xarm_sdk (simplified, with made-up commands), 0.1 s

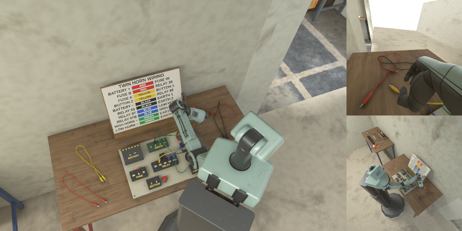R 577 349 49, 42 9 -90, 22 -98 1, 8, tips 22 37 129, 23 76 131, 8 52 89, -13 49 80. Base. Camera -411 11 1574, 49 26 -83, 51 -86 3
arm.set_servo_cartesian([577.0, 349.4, 49.5, 179.6, -25.3, 12.9])
arm.set_gripper_position(62)
arm.move_thumb(21.8, 36.7, 128.8)
arm.move_index(23.4, 76.5, 130.9)
arm.move_middle(8.2, 52.1, 89.4)
arm.move_ring(-13.4, 48.7, 79.6)
base.move(0.0, 0.0, 0.0)

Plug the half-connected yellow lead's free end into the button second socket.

arm.set_servo_cartesian([584.8, 350.9, 32.9, 179.8, -27.8, 8.4])
arm.set_gripper_position(61)
arm.move_thumb(21.7, 36.1, 128.8)
arm.move_index(23.3, 76.5, 130.9)
arm.move_middle(8.2, 52.1, 89.0)
arm.move_ring(-13.4, 49.0, 79.3)
base.move(0.2, 0.0, 0.0)
